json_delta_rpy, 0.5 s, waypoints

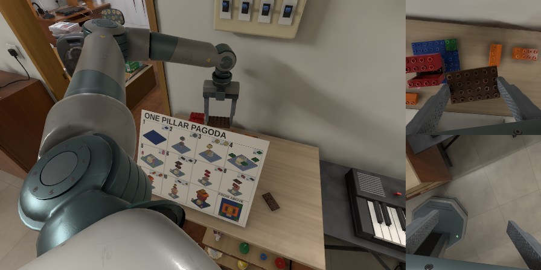R 432 -293 1104, 0 0 -100, 0 -100 0, 128. L 534 517 940, 0 0 -100, 71 -70 0, 88. Base. Head 52 45. Camera 104 65 1467, 43 56 -71, 79 -61 0

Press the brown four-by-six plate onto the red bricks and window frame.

{"right": {"position": {"x": -0.2, "y": 0.5, "z": 0.1}}, "left": {"position": {"x": -44.7, "y": 96.7, "z": 0.4}, "rotation": {"roll": 0.1, "pitch": 0.1, "yaw": -3.2}, "grip": 0.61}, "head": {"pan": -0.1, "tilt": 0.0}}
